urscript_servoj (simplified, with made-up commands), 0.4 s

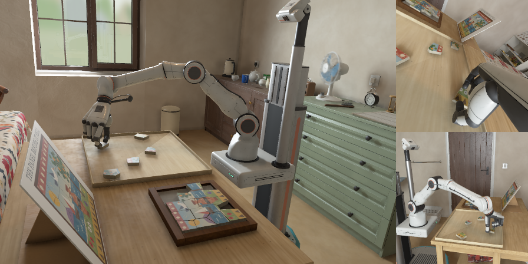R joints 24 43 65 16 86 -122, 728 -145 22, 2 2 -100, 51 86 3, 25, tips 24 35 155, 24 100 157, 8 62 101, -14 57 90, -30 56 81. Torso joints 324. Base. Camera 939 1238 529, -43 -86 -30, -90 43 7
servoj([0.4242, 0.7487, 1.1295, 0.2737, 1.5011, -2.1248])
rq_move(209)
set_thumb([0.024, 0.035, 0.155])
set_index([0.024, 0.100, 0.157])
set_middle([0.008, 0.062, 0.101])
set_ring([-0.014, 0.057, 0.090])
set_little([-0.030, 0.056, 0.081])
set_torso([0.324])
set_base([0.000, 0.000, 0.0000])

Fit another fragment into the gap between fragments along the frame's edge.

servoj([0.4244, 0.7352, 1.1016, 0.2494, 1.5417, -2.1123])
rq_move(236)
set_thumb([0.024, 0.041, 0.153])
set_index([0.025, 0.093, 0.154])
set_middle([0.009, 0.062, 0.096])
set_ring([-0.014, 0.059, 0.085])
set_little([-0.030, 0.057, 0.077])
set_base([0.000, 0.000, -0.0001])
